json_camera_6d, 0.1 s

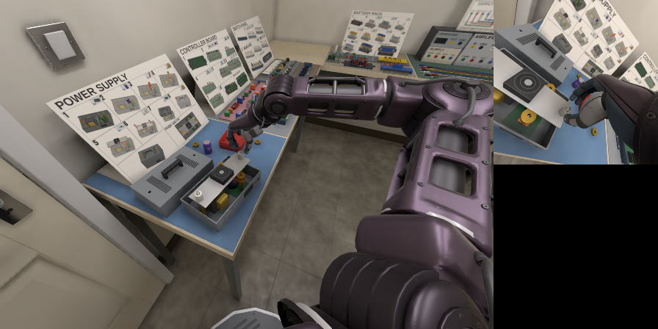R -18 -49 537, 0 70 72, -81 -42 41, 25, tips 12 20 105, 20 58 106, 6 58 105, -8 34 55, -18 32 50. Base. Head -31 46. Camera 483, 0 -70 -72
{"arm": {"position": [-0.018, -0.049, 0.537], "rotation": [-0.583, 0.582, -0.566, -0.812, -0.417, 0.408], "gripper": 0.025, "thumb": [0.012, 0.020, 0.105], "index": [0.020, 0.058, 0.106], "middle": [0.006, 0.058, 0.105], "ring": [-0.008, 0.034, 0.055], "little": [-0.018, 0.032, 0.050]}, "base": [0.000, 0.000, 0.000], "head": [-0.537, 0.798]}

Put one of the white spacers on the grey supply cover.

{"arm": {"position": [-0.018, -0.049, 0.538], "rotation": [-0.584, 0.583, -0.565, -0.812, -0.417, 0.409], "gripper": 0.026, "thumb": [0.012, 0.020, 0.105], "index": [0.020, 0.058, 0.106], "middle": [0.006, 0.058, 0.105], "ring": [-0.009, 0.034, 0.056], "little": [-0.017, 0.033, 0.049]}, "base": [0.000, 0.000, 0.000], "head": [-0.537, 0.798]}
